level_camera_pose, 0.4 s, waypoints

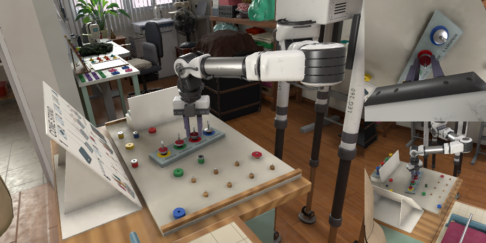R -5 447 833, 0 100 0, 99 0 -17, 28. Base. Camera 501, -4 44 90, 99 10 0
R499612458500600500599500483028 B500500500

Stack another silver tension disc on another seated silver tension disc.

R499612458500600500599500483041
